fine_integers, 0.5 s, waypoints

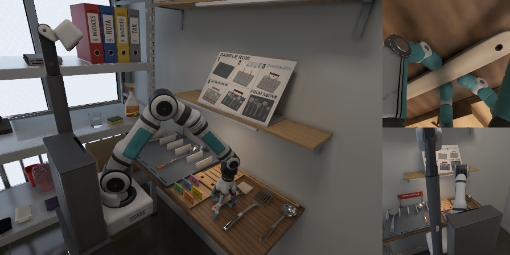R 490 -238 -15, 0 0 -100, -7 100 0, 29, tips 0 -22 132, 113 -37 129, 13 19 133, -13 18 132, -113 -37 129. Base. Camera -200 -707 748, 62 67 -41, 75 -66 6
48986,-23827,-1477,1082,-31373,-17,2874,0,-2238,13246,11275,-3670,12912,1323,1866,13256,-1281,1770,13235,-11341,-3673,12854,0,0,0

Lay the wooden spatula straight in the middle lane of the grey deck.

48968,-23813,-1589,1086,-31366,-17,1081,0,-1640,12929,10392,-3377,13659,1037,1345,13029,-1034,1310,13035,-10417,-3417,13602,6,-8,-2
